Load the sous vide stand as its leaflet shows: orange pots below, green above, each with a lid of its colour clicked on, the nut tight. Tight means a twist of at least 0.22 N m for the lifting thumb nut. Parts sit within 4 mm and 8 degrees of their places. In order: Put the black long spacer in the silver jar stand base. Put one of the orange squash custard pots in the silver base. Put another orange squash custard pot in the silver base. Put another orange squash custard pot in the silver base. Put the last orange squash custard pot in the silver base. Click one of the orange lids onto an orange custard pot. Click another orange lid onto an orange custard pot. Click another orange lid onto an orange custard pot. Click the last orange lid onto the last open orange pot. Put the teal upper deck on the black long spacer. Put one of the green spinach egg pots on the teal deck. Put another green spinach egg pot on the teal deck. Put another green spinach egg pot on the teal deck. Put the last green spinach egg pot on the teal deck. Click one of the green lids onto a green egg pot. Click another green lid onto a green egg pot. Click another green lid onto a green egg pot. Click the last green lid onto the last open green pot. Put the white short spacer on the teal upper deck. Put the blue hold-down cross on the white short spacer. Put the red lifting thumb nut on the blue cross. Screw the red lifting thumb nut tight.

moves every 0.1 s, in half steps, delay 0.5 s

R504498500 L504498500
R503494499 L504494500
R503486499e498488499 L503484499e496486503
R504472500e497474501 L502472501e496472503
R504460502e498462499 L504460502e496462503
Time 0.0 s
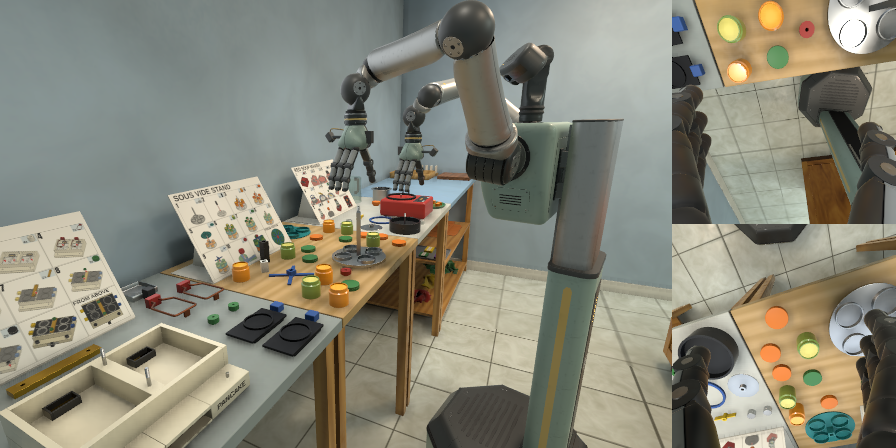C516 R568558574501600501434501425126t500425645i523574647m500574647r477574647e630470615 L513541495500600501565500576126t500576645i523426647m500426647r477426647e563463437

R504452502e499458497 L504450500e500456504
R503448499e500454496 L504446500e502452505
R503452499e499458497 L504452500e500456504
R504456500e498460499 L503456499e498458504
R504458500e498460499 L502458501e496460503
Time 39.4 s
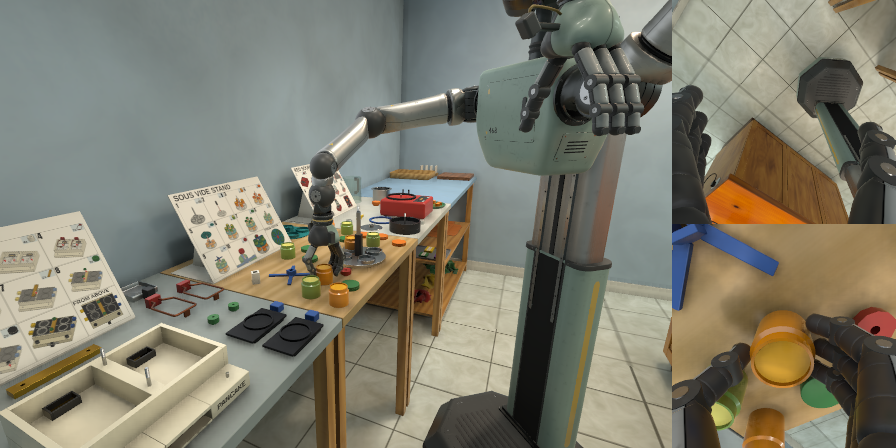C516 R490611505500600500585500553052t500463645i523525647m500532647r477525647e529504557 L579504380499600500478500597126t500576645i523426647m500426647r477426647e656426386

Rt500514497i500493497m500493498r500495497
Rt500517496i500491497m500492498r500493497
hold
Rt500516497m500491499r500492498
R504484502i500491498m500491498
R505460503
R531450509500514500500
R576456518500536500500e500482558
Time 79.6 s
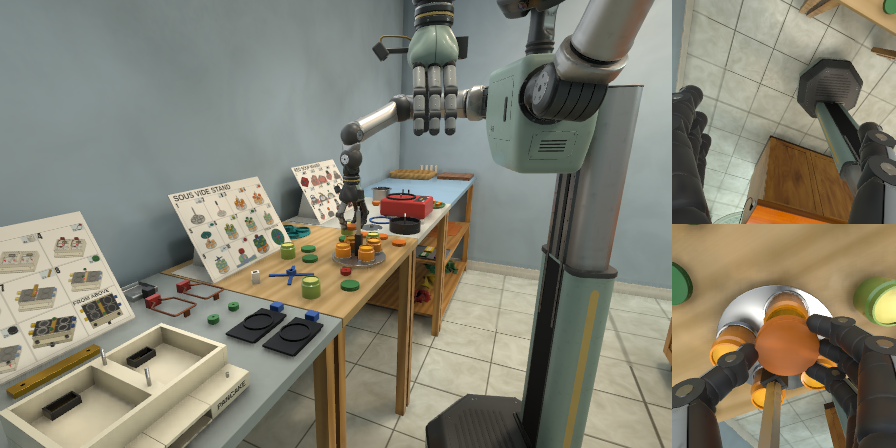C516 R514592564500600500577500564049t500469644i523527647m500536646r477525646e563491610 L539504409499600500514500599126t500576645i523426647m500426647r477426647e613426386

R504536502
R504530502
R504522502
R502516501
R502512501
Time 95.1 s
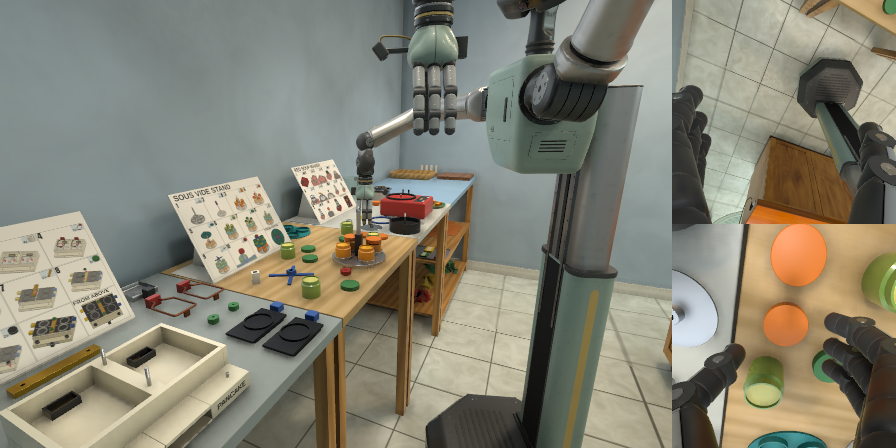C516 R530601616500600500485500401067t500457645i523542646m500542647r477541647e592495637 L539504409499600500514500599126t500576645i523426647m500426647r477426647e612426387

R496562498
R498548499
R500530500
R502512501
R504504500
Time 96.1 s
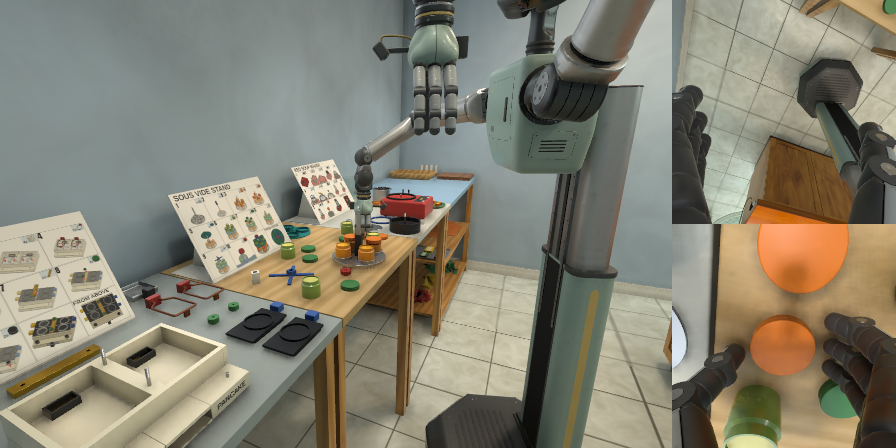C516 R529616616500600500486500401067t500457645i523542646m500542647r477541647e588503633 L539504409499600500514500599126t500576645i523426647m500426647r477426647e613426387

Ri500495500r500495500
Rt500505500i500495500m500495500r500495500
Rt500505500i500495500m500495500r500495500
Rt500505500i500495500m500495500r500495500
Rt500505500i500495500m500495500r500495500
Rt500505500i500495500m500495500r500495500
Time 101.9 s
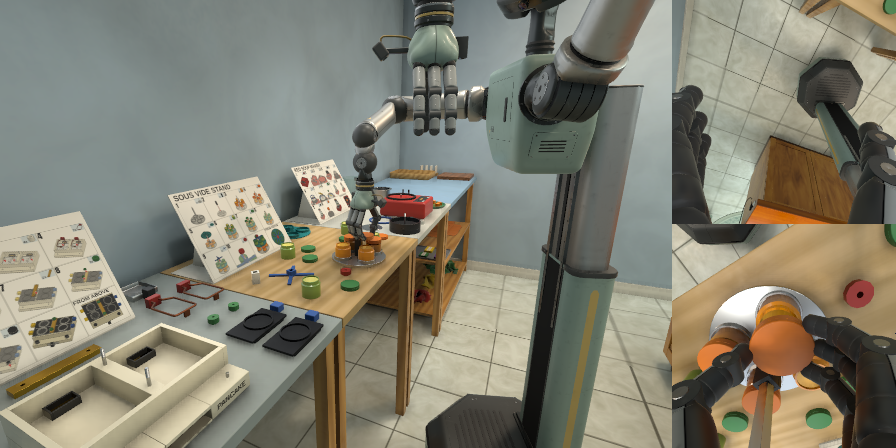C516 R523592537500600500423500437049t500465644i523524646m500532646r477521646e556493596 L539504409499600500514500599126t500576645i523426647m500426647r477426647e613426387

R502524501e497508492
R502518501
R504512502
R504516502
R504520502
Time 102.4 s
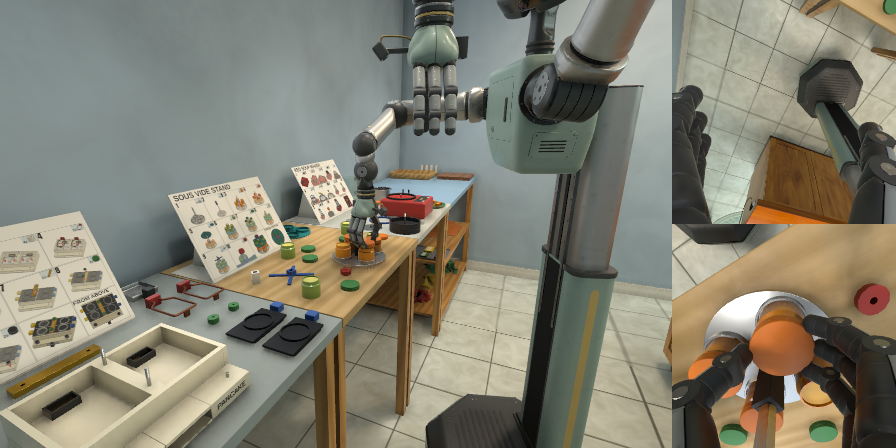C516 R524601538500600500423500437049t500465644i523524646m500532646r477521646e556498595 L539504409499600500514500599126t500576645i523426647m500426647r477426647e613426387

R504522502
hold
hold
R504508502
R504496502
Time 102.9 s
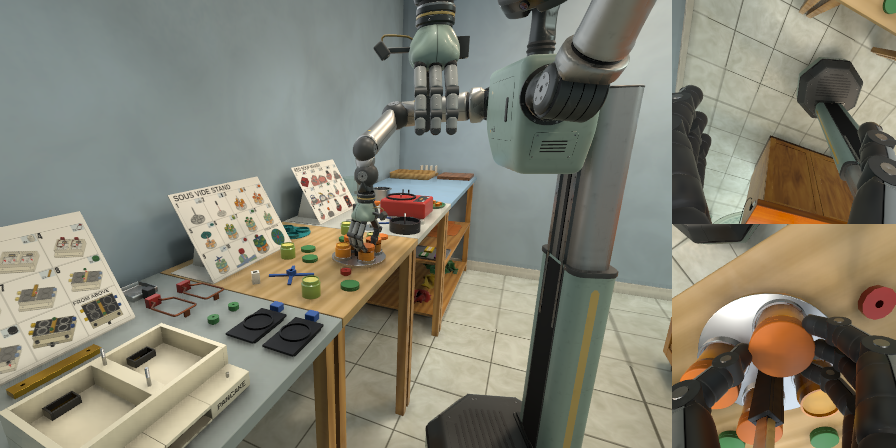C516 R524603537500600500423500437049t500465644i523524646m500531646r477521646e556499595 L539504409499600500514500599126t500576645i523426647m500426647r477426647e612426387

R504496502
R504498502
hold
hold
hold
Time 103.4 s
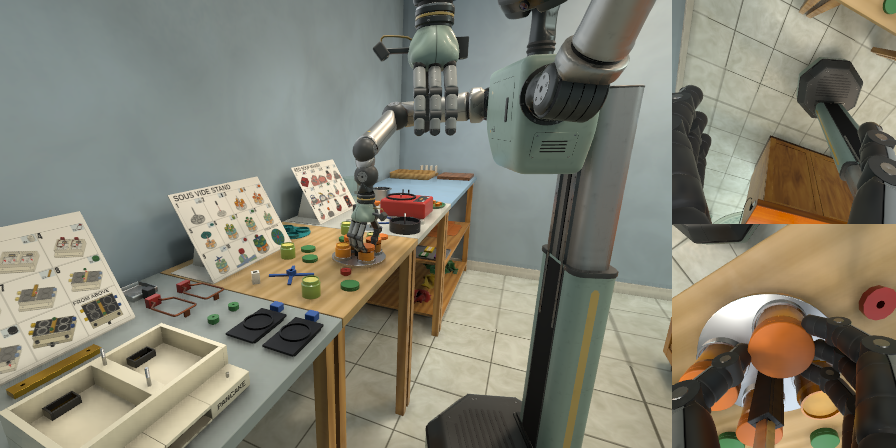C516 R524603537500600500423500437049t500464644i523523646m500531646r477520646e556499595 L539504409499600500514500599126t500576645i523426647m500426647r477426647e612426387

hold
Rt500516497i500492498m500491499r500492498
Rt500501500i500499500m500499500r500499500
Rt500499500i500501500m500501500r500501500
hold
Rt500500499i500501500m500501500r500501500
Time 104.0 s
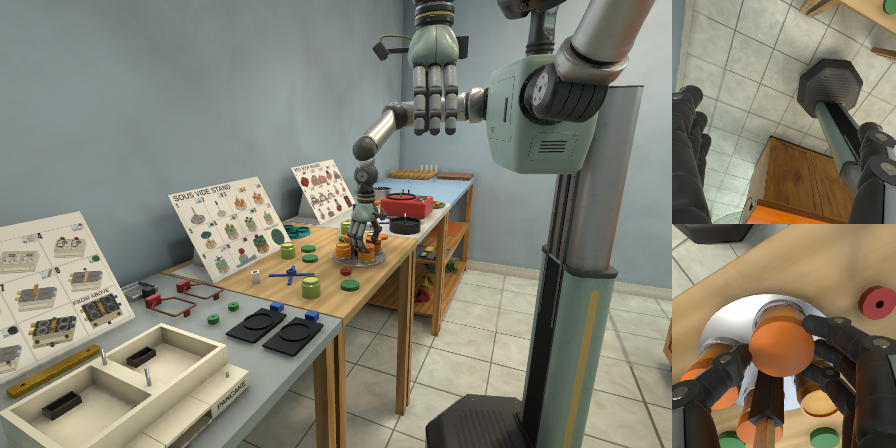C516 R524603537500600500423500437049t500464644i523524646m500531646r477521646e556498595 L539504409499600500514500599126t500576645i523426647m500426647r477426647e613426387

Ri500501500m500501500
Rt500496500i500506500m500505500r500505500
Rt500491500i500515500m500509500r500514499
Rt500490501i500517500m500509500r500520499
Rt500494501i500512501m500505501r500516500
Rt500499500i500505500m500501500r500508500
Rt500502500
R502486501t500503500
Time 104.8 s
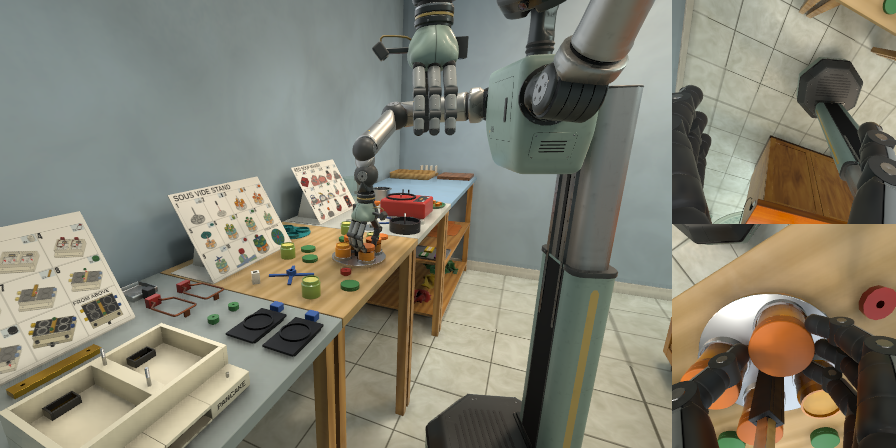C516 R524603537500600500423500436057t500460644i523528646m500535646r477525647e556498595 L539504409499600500514500599126t500576645i523426647m500426647r477426647e613426387

R505464498t500503500
R524456510500484500500
R553466532500458500500
R575480551500440500500e528470559
R579490565500430500500
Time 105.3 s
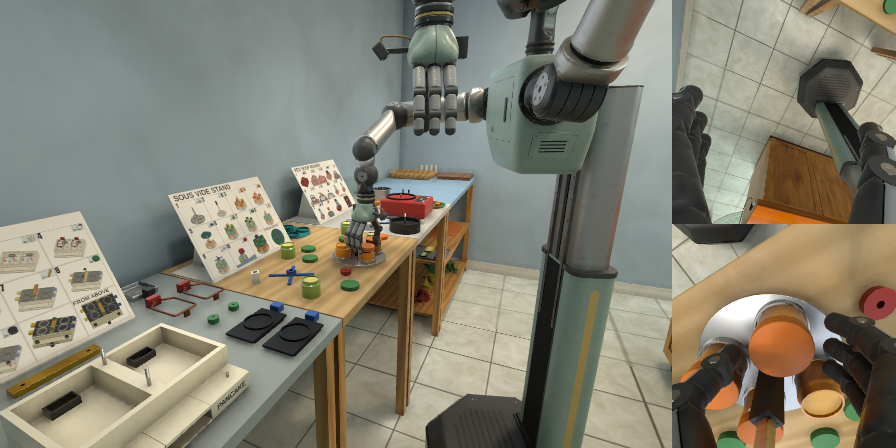C516 R524602537500600500423500436069t500454645i523542646m500541646r477542646e556498595 L539504409499600500514500599126t500576645i523426647m500426647r477426647e613426387

R568496570500426500500
R551498575500426500500
R534498578500426500500
R524498584503424499500e552480560
R517498585502426501500e552480551
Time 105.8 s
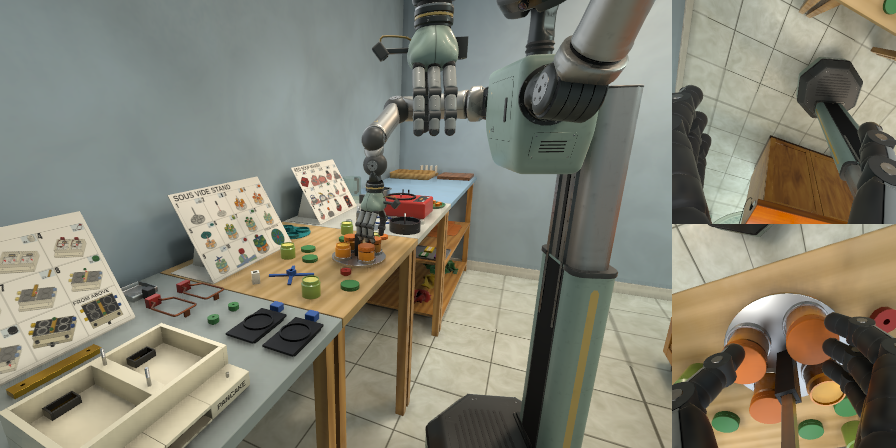C516 R534595543500600500443500418067t500456645i523542646m500541646r477541646e560492604 L539504409500600500514500599126t500576645i523426647m500426647r477426647e613426387

R512496587500426500500e557480551
R507496591502424501500
R503498591502424501500
R501498590502424501500e561506542
R499500594502424501500e560510537
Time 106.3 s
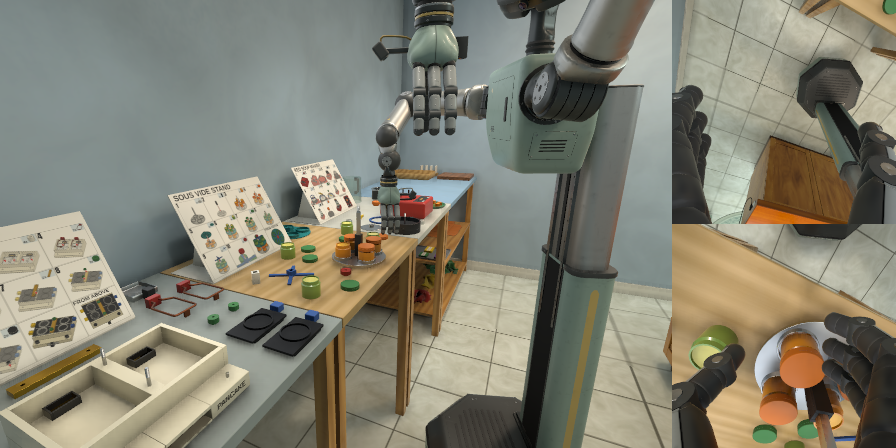C516 R547594566500600500517500401067t500456645i523542646m500541646r477541646e577486626 L539504409500600500513500599126t500576645i523426647m500426647r477426647e612426387

R502506593503426499500e553510532
R500514588502428501500e545516523
R500522572502440501500e532520516
R502532548502460501500e514516507
R502526523502478501500e500512500
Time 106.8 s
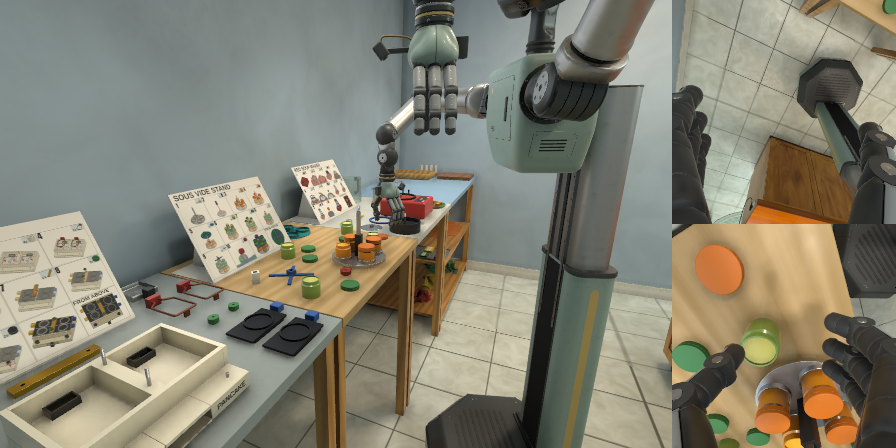C516 R548593590500600500577500437067t500456645i523542646m500541646r477541646e594485638 L539504409499600500514500599126t500576645i523426647m500426647r477426647e612426387

R503514508e496506498
hold
hold
hold
hold
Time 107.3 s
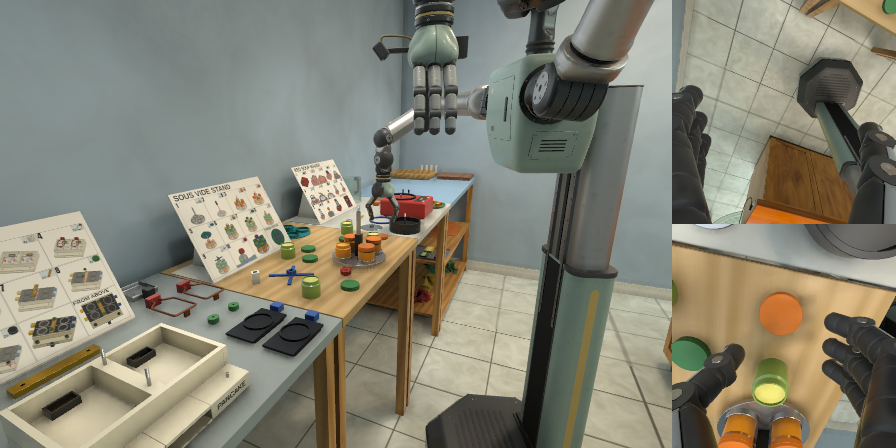C516 R548600609500600500599500484067t500456645i523542646m500541646r477541646e601489642 L539504410499600500514500599126t500576645i523426647m500426647r477426647e612426387

hold
R501498498
hold
hold
R501498498
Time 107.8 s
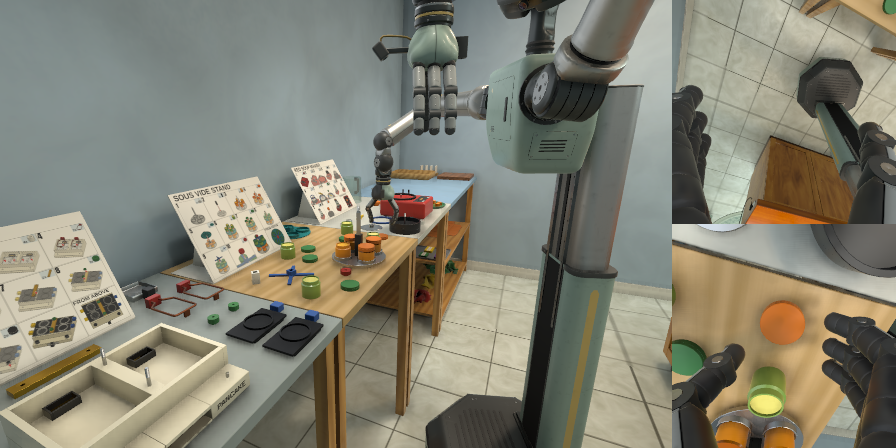C516 R548600610500600500599500485067t500456645i523542646m500541646r477541646e601489642 L539504410499600500514500599126t500576645i523426647m500426647r477426647e612426387

hold
R503502499
R502520496
R500540496
R500558496
R502564496e483544489
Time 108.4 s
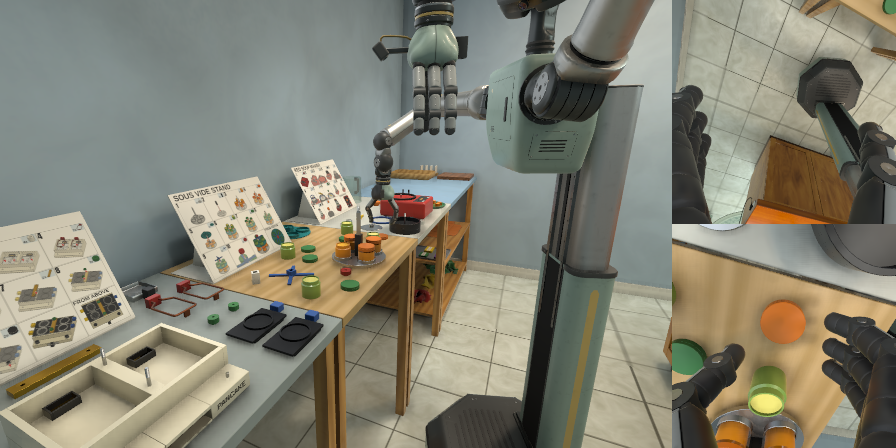C516 R547600609500600500599500485067t500456645i523542646m500541646r477541646e601489642 L539504410499600500514500599126t500576645i523426647m500426647r477426647e612426387

R503550499
R504532500
R503512499
hold
R503502499m500501501r500500501
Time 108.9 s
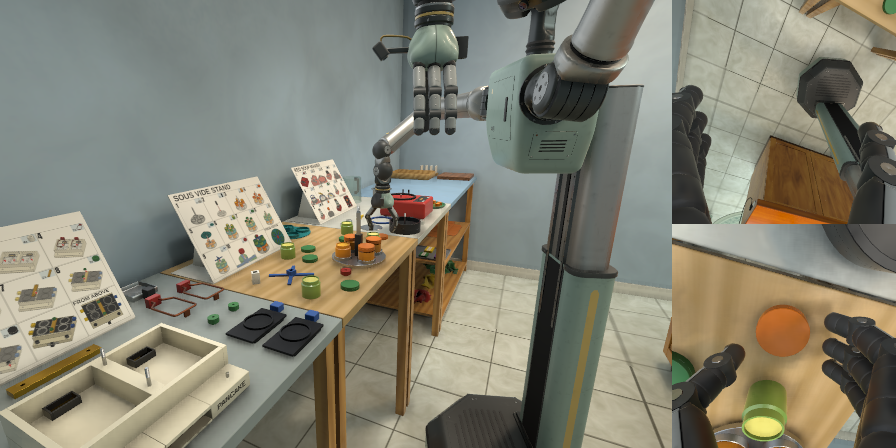C516 R547612608500600501599500486067t500456645i523542646m500541646r477541646e597495640 L539504409499600500514500599126t500576645i523426647m500426647r477426647e612426387

Ri500500501
Rt500502501i500498501m500498501r500498501
Rt500505500i500495500m500495500r500495500
Rt500505500i500495500
R500504500499500502500t500505500i500495500m500495500r500495500
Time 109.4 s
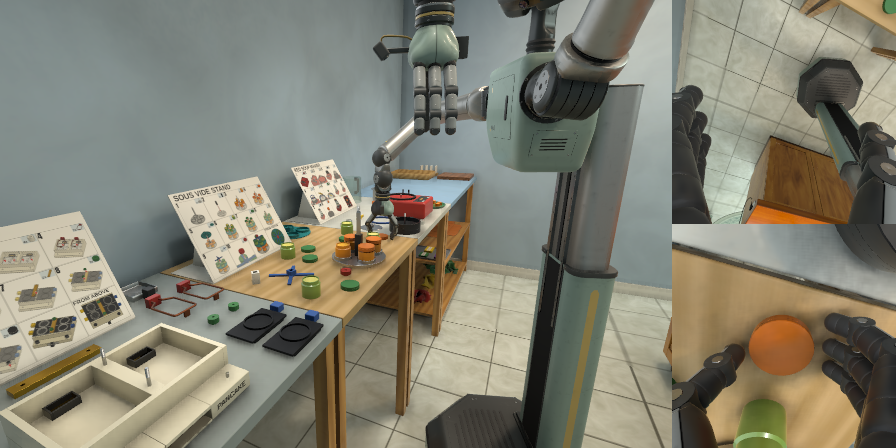C516 R547616608500600500599500486067t500457645i523542646m500541646r477541646e596498639 L539504409499600500514500599126t500576645i523426647m500426647r477426647e612426386

Rt500505500i500495500m500495500r500495500
Rt500505500m500495500r500495500
Rt500505500i500495500m500495500r500495500
Rt500505500i500495500m500495500r500495500
Rt500505500r500495500
Rt500500499i500495500m500500501r500495500
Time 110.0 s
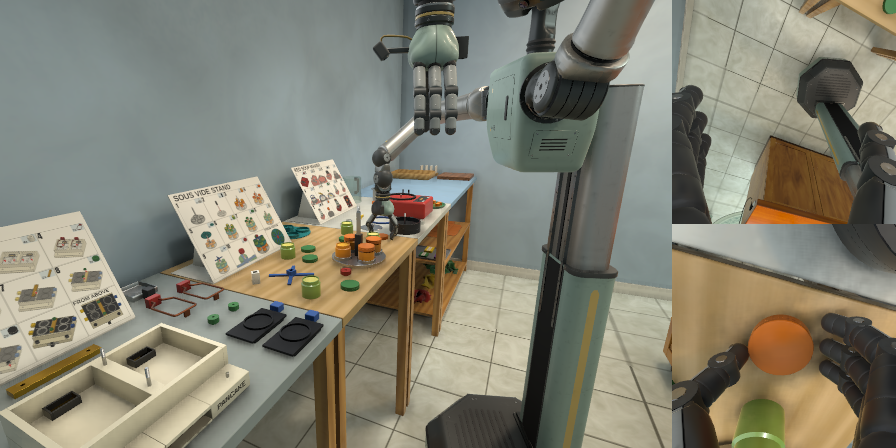C516 R548616608501600500599499486059t500461645i523539646m500538646r477538647e596498639 L539504409499600500514500599126t500576645i523426647m500426647r477426647e612426386

Rt500499500i500495500r500495500
Ri500495500r500495500
Ri500495500r500495500
Ri500495500r500495500
Ri500495500r500495500
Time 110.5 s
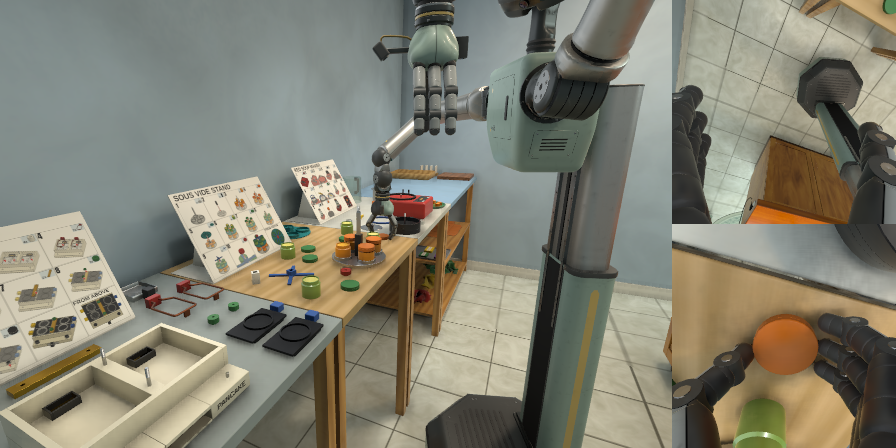C516 R547616608501600500599499486053t500466645i523536646m500536647r477533647e596498639 L539504409499600500514500599126t500576645i523426647m500426647r477426647e612426386

Ri500495500r500495500
Ri500495500r500495500
Ri500495500r500501500
Rt500507498i500498499m500497499r500497499
Rt500520495i500492498m500491498r500492497
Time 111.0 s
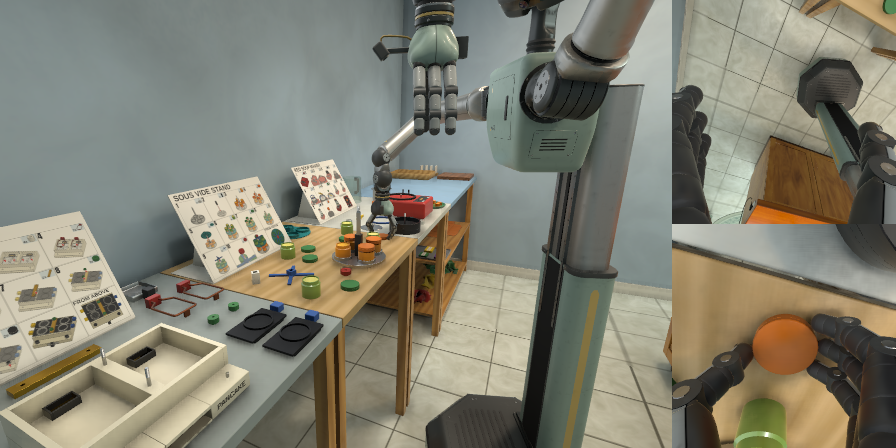C516 R547616608501600500599499486055t500464645i523530647m500537647r477526647e596498639 L539504409499600500514500599126t500576645i523426647m500426647r477426647e612426386

Rt500530490i500487496m500484497r500485495
Rt500531490i500484496m500484497r500483495
Rt500530490i500482496m500482497r500483495
Ri500482495
R502498501
R502478501
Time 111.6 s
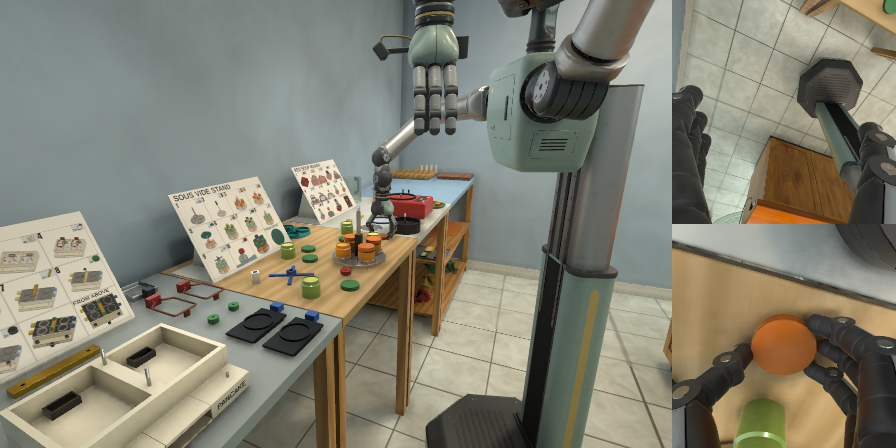C516 R547616608501600500599499486051t500467644i523527646m500535646r477523646e596498639 L539504409499600500514500599126t500576645i523426647m500426647r477426647e612426386

R499452497499496502500
R480432483500478500500
R461428467500458500500
R442442450500438500500
R429458441502426501500e424472455 Le495502502
R425472440502424501500
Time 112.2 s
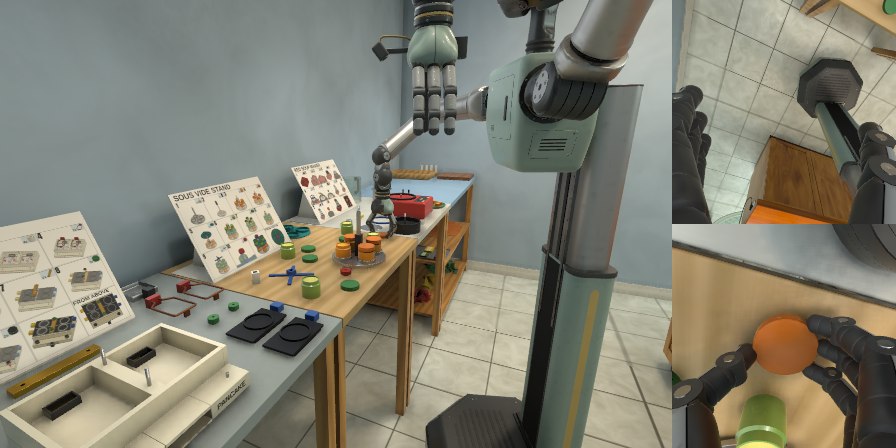C516 R547611608500600500599500487049t500468644i523527646m500535646r477523646e598496640 L539504410499600500514500599126t500576645i523426647m500426647r477426647e612426386

R427476440500424500500
R430476440500422500500
R432478439500422500500
R436478436501422503500
R439478435501424503500
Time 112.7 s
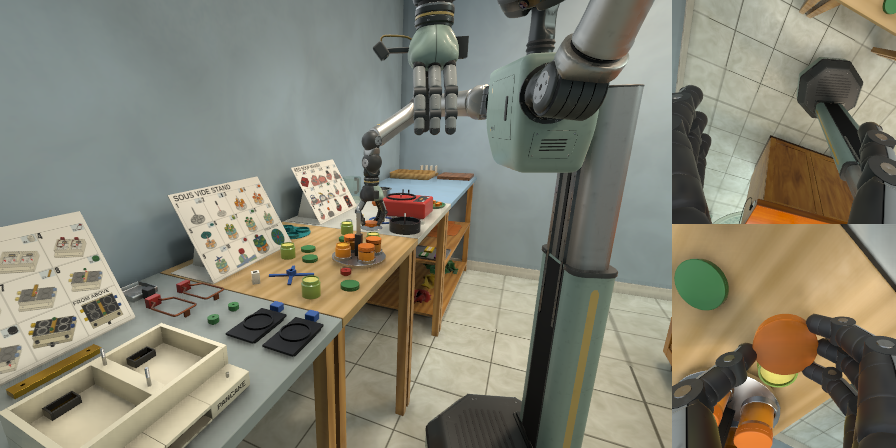C516 R531598596500600500590500543049t500468644i523527646m500535646r477523646e583488631 L539504409500600500513500599126t500576645i523426647m500426647r477426647e612426386

R446478430499422502500e446474421
R452478422500420500500e451472419
R466476417501422503500
R479478409499424502500
R495486403500426500500
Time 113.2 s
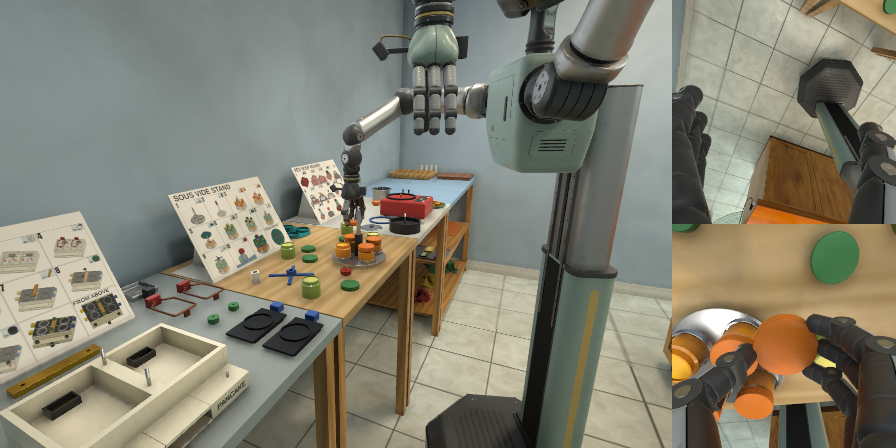C516 R512592579500600500538500593049t500468644i523527646m500535646r477523646e566484614 L539504409499600500514500599126t500576645i523426647m500426647r477426647e612426386

R509498408500432500500
R514518433499450502500
R515532467499472502500
R510524489
R504508500500498500500
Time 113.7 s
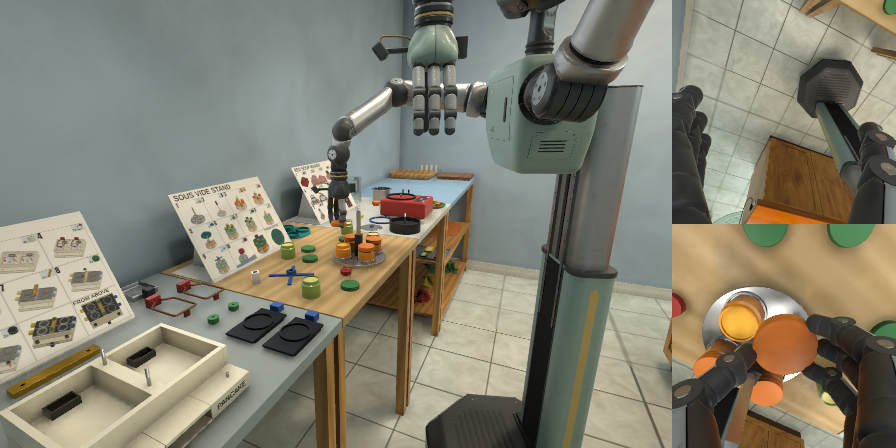C516 R503587555500600500466500594049t500468644i523527646m500535646r477522646e556477593 L539504409499600500513500599126t500576645i523426647m500426647r477426647e613426387

hold
hold
hold
hold
R504498502
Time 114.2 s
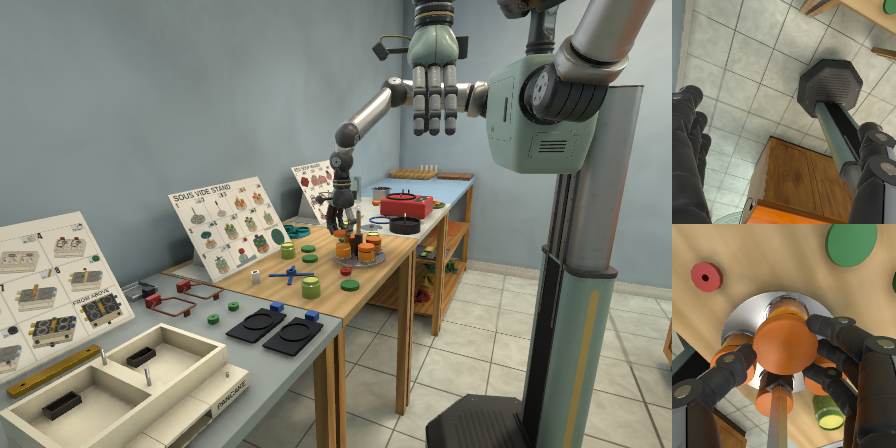C516 R505592545500600500443500582049t500468644i523527646m500535646r477522646e553479586 L539504409499600500514500599126t500576645i523426647m500426647r477426647e613426387

R504498505
hold
hold
hold
R504512505502500501500
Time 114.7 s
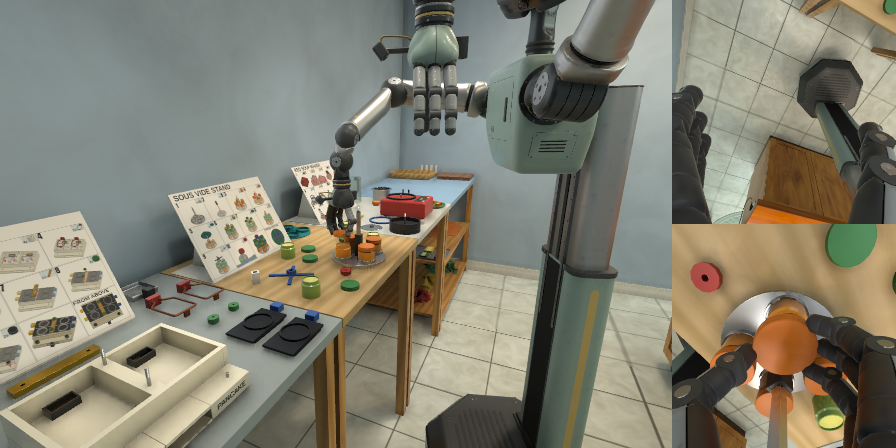C516 R505592545500600500443500582049t500468644i523527646m500535646r477522646e553479586 L539504409499600500513500599126t500576645i523426647m500426647r477426647e613426387

R508524506503500504500
R508534506
R506536505
R504530505
R503520504502500501500
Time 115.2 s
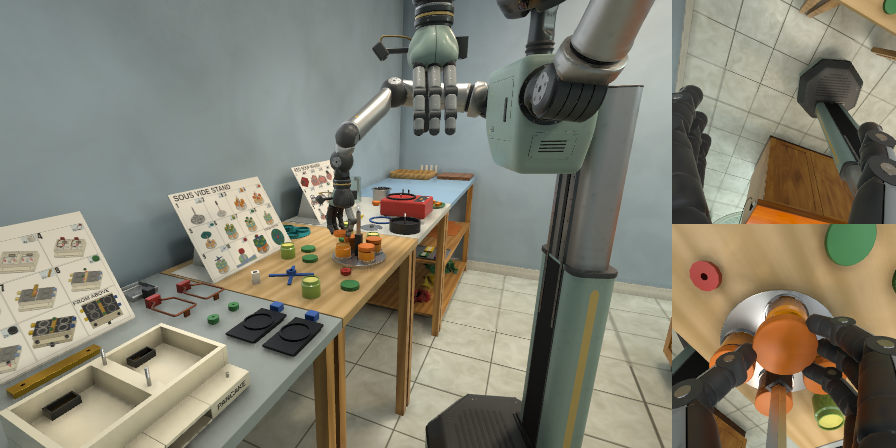C516 R505593545500600501443499582049t500468644i523527646m500535646r477522646e553479586 L539504409499600500514500599126t500576645i523426647m500426647r477426647e613426387

R502516501
R503516499
R504514502
R504518502
R504522502
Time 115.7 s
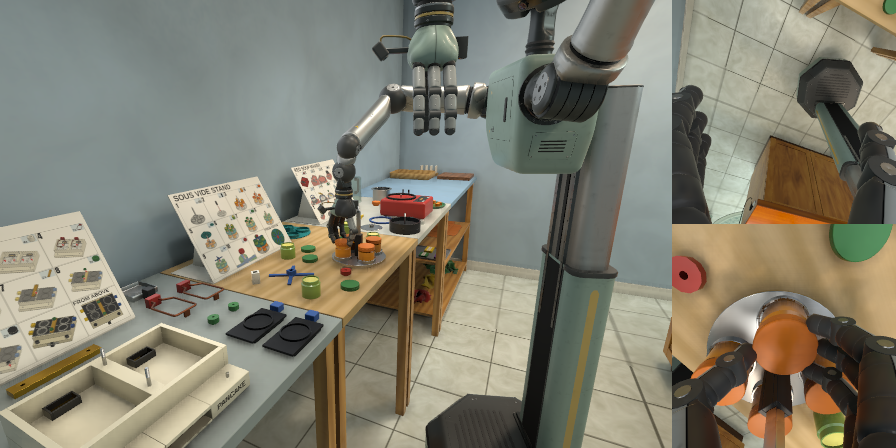C516 R506601546499600502443498582049t500468644i523527646m500535646r477522646e552484586 L539504409499600500514500599126t500576645i523426647m500426647r477426647e613426387

R504524502
R504524502
R504522502
R504512502
R504500502
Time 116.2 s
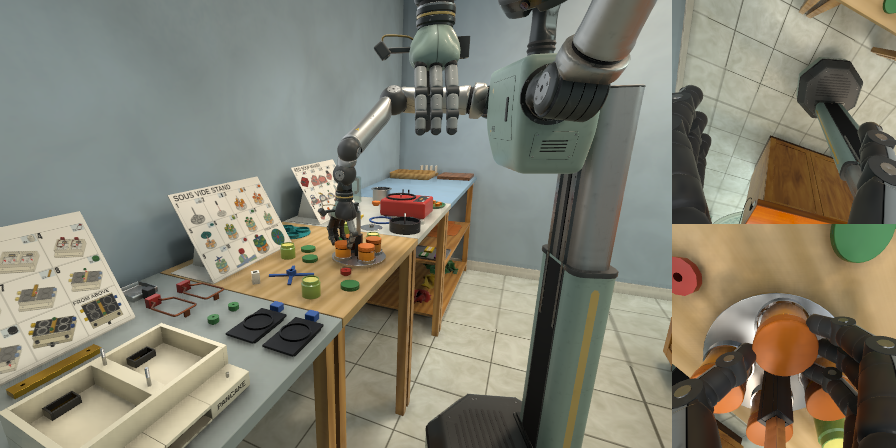C516 R506603546498600502443497582049t500468644i523527646m500535646r477522646e552486585 L539504409499600500514500599126t500576645i523426647m500426647r477426647e612426387

R504500502
hold
hold
hold
R504498502
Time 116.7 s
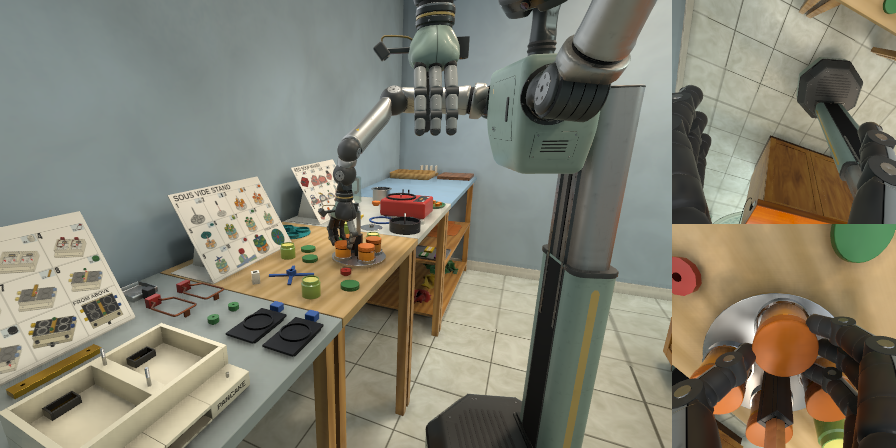C516 R506603546498600502443497582049t500468644i523527646m500534646r477522646e552486585 L539504409499600500514500599126t500576645i523426647m500426647r477426647e612426387

hold
hold
hold
Rt500526492i500486497m500486498r500486496
Rt500511498i500494499m500494499r500494499
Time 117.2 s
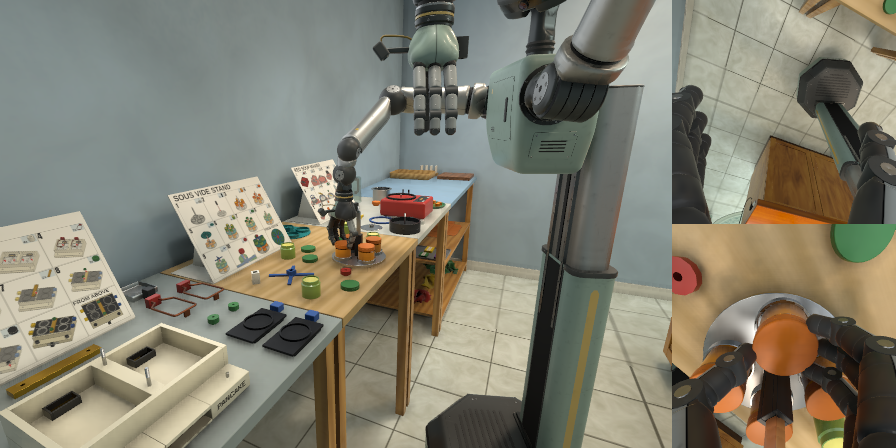C516 R506602546498600502443497582049t500468644i523527646m500535646r477522646e552485585 L539504409499600500513500599126t500576645i523426647m500426647r477426647e612426387

Rt500499500i500499500m500499500r500501500
Ri500500499m500501500
Ri500501500
Rt500500499m500501500r500501500
Rt500499500i500502500m500502500r500502500
Rt500494500i500508500m500506500r500508500
Rt500490501i500514500m500509500r500516500
Rt500491501i500512500m500506500r500517500
Rt500496500i500506500m500502500r500510500
Ri500501500m500499500
R502498501t500501500i500499500m500498500
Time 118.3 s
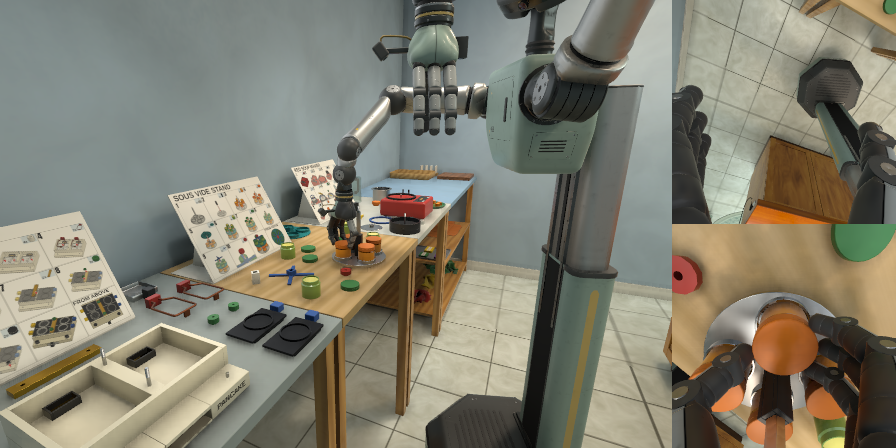C516 R506602546499600502443497582055t500465644i523530646m500537647r477525646e552485585 L539504409499600500514500599126t500576645i523426647m500426647r477426647e613426387

R500482500498500499500m500497500
R496460503495502497500
R483454534496514498500
R469464574498530499500
R469474601498544499500
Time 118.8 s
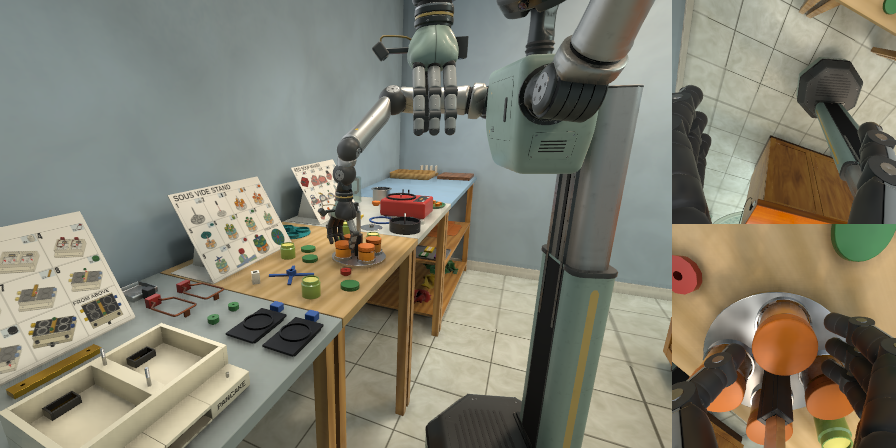C516 R506602546499600502443497582069t500457645i523541646m500543647r477541647e552485585 L539504409499600500514500599126t500576645i523426647m500426647r477426647e613426387

R482482610498548499500
R521486600500548500500
R559486582502544501500
R571488554500532500500
R561492531500520500500
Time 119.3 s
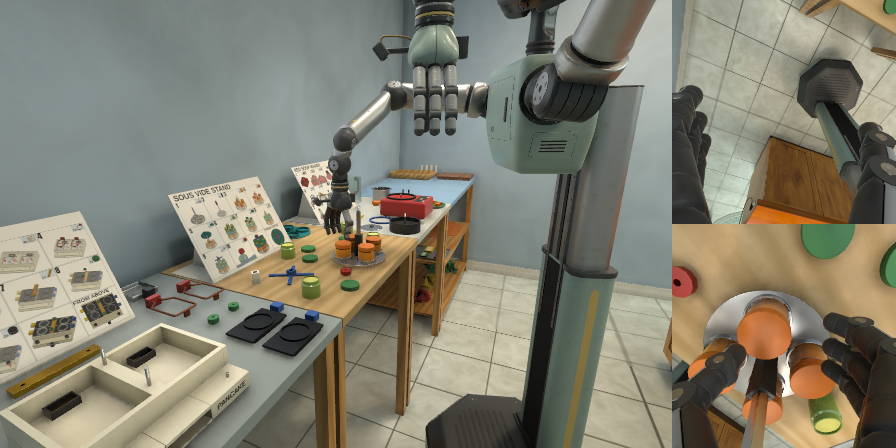C516 R501594556500600500457500590066t500458645i523541647m500541647r477541647e555481593 L539504409499600500514500599126t500576645i523426647m500426647r477426647e613426387

R537496512500510500500
hold
hold
hold
hold
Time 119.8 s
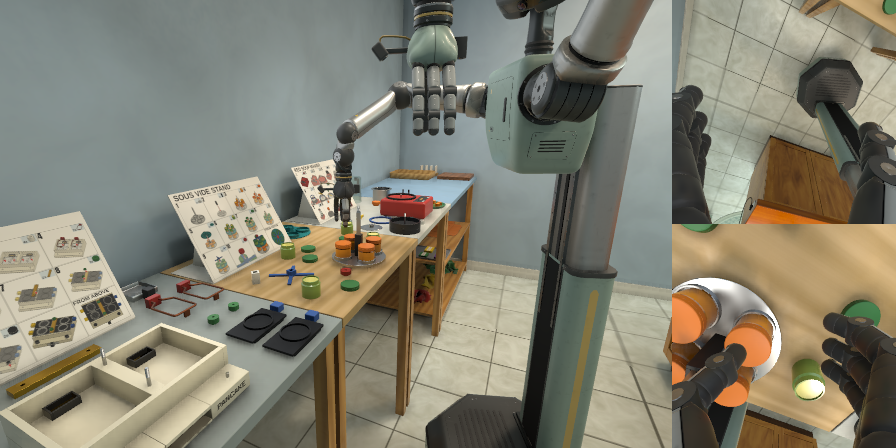C516 R511591577500600500494500600066t500458645i523541647m500541647r477541647e566479613 L539504410499600500514500599126t500576645i523426647m500426647r477426647e613426386

Rt500497501i500506501m500503501r500507501
Rt500487503i500526500m500513502r500526500
Rt500478503i500542495m500524502r500542495
Rt500473500i500547488m500528499r500546488
R502500501t500476498i500534486m500521498r500533486
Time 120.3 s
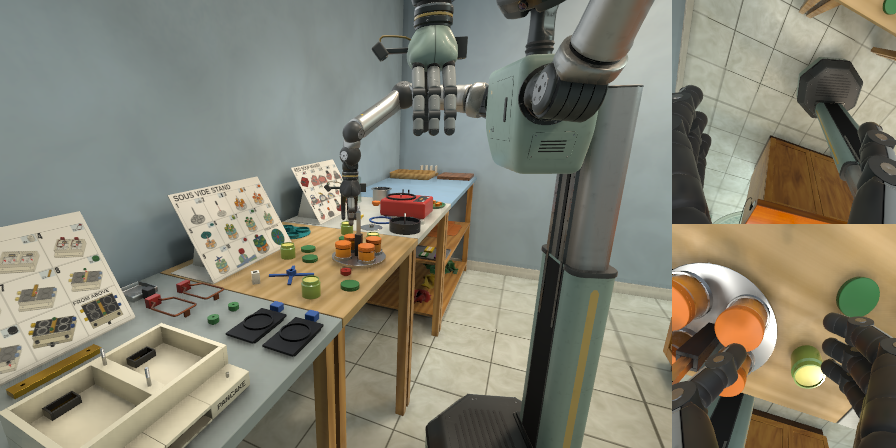C516 R513590578500600500496500600066t500458645i523541647m500541647r477541647e567479614 L539504409500600500514500599126t500576645i523426647m500426647r477426647e612426387

Rt500485497i500518489r500517490
Rt500492498i500511492r500512491
Ri500508493r500507495
R504498502t500500499r500507495
R506494519500506500500t500504500m500496500
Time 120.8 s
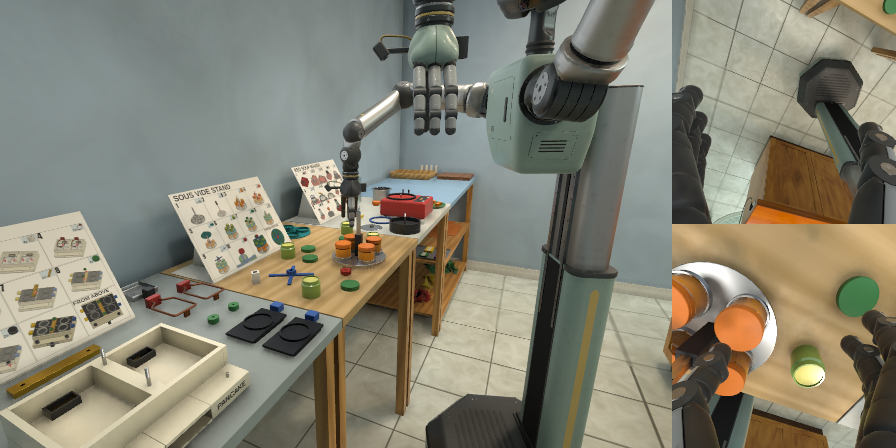C516 R514590578500600500496500600113t500435648i523586641m500566648r477585641e567479614 L539504409499600500514500599126t500576645i523426647m500426647r477426647e612426387

R511490539500514500500t500508500m500492500
R514488552500520500500t500510499m500490499
R514488552500520500500t500510499m500490499
R511492535500512500500t500509499m500490499
Rt500507500m500489500
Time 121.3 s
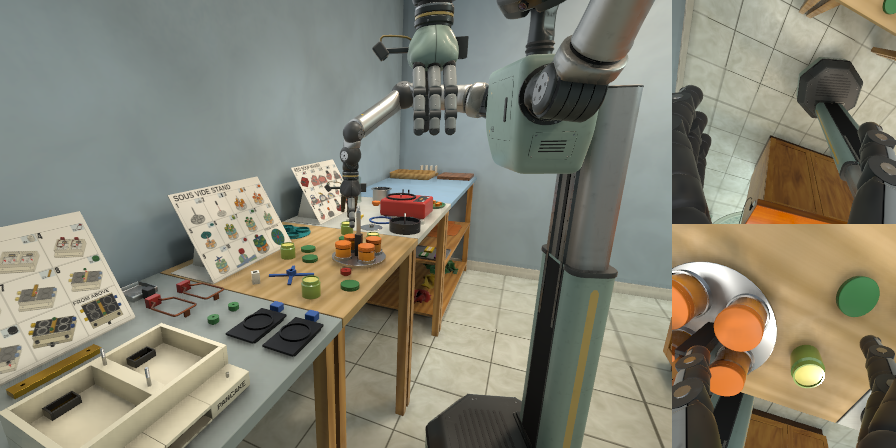C516 R514590579500600500497500600126t500425646i523601630m500573647r477602630e568479615 L539504409499600500514500599126t500576645i523426647m500426647r477426647e613426386

R502498501t500506500m500489500
Rt500506500m500489500
Rt500507499m500488500
Rt500508499m500488500
Rt500508499m500488500
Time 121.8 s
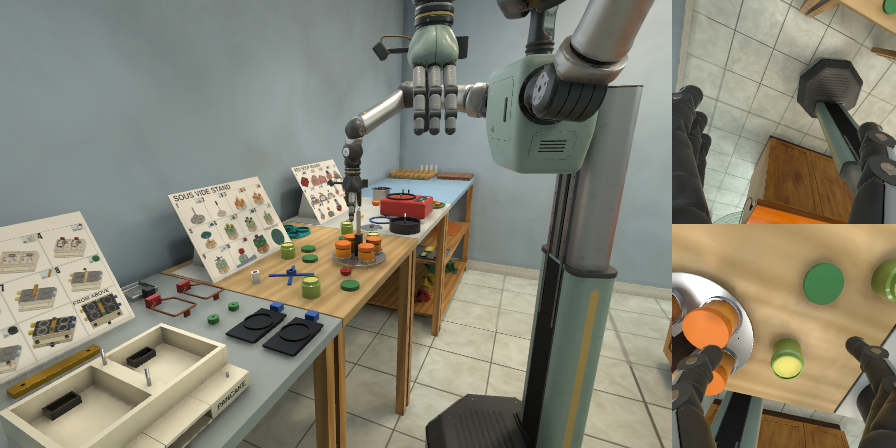C516 R516588590500600500511500599102t500439645i523602629m500558646r477603629e573479621 L539504410499600500514500599126t500576645i523426647m500426647r477426647e613426387

Rt500508500m500488500 B502500500
Rt500509500m500488500 B509500500
Rt500509500m500490500 B519501500
Rt500509500m500495500 B528502500
Rt500510500m500496500 B536502500
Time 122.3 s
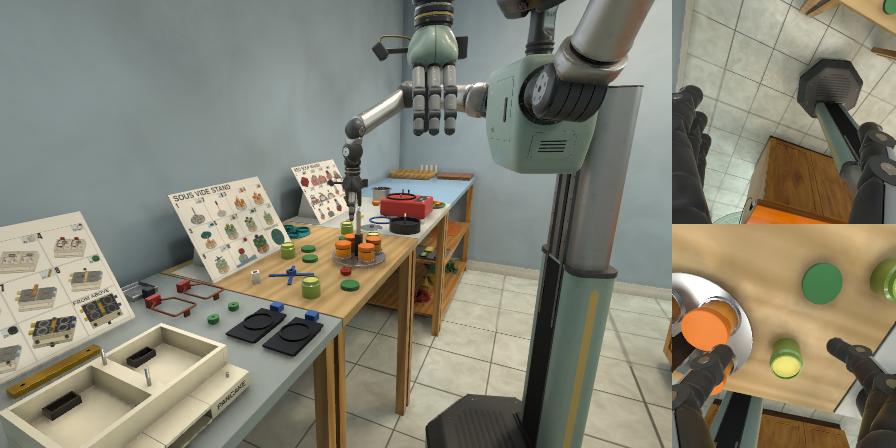C516 R516588589500600500511500599076t500448645i523602629m500541646r477603629e573478621 L539504409499600500514500599126t500576645i523426647m500426647r477426647e612426387

Rt500511500m500498500 B542502500
Rt500512500 B549502499
Rt500503500m500493499r500499501 B552502499
Rt500511498i500498502m500480494r500497503 B553503500
Rt500501500i500501500m500501500r500499500 B551503500
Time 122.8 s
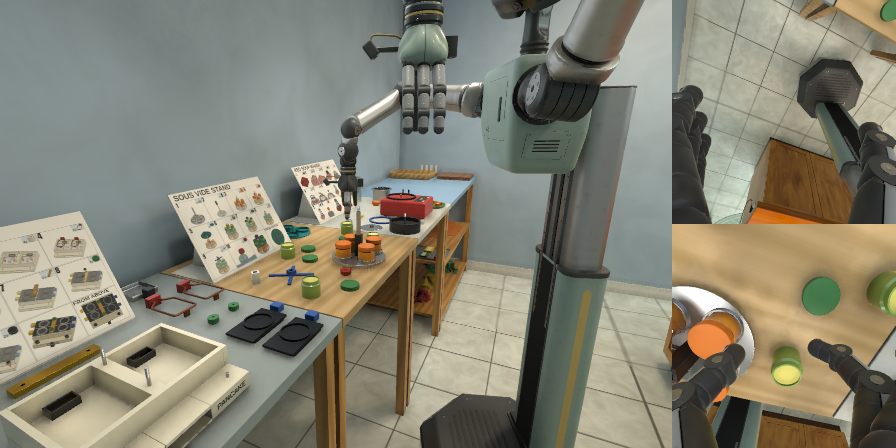C516 R508588590500600500511500599051t500459645i523602629m500528646r477603629e561479621 L530504410499600500514500599126t500576645i523426647m500426647r477426647e600426388

Rt500502500m500503501 B549502499
Rt500500501i500501500m500511503r500502498 B546502500
B540502500
B532502500
Rt500501500m500502500 B524501500
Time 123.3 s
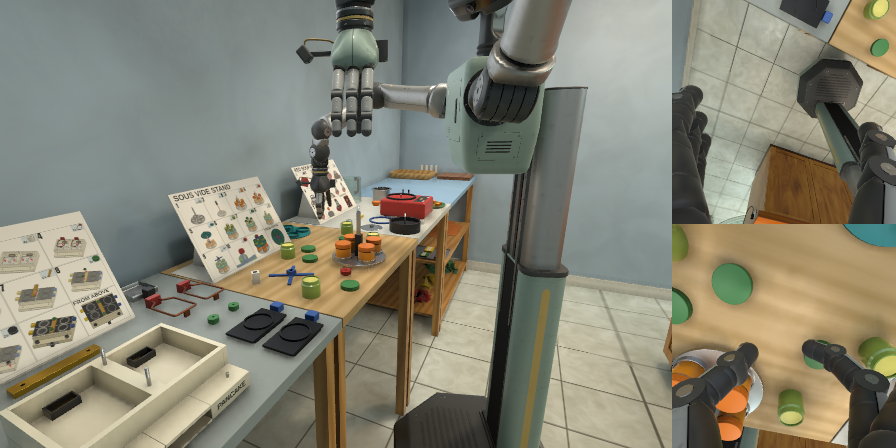C516 R480588593500600500511500599027t500471644i523602629m500516644r477602630e534478624 L502504413499600500514500599126t500576645i523426647m500426647r477426647e573426390

B515501500
hold
hold
hold
hold
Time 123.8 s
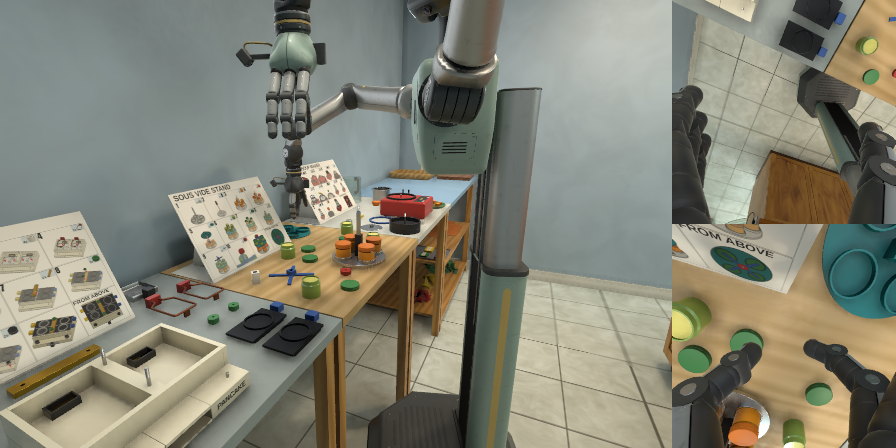C516 R458588595500600500511500599036t500472645i523603629m500525646r477603629e514478627 L480504415500600500514500599126t500576645i523426647m500426647r477426647e554426392

hold
hold
hold
hold
hold
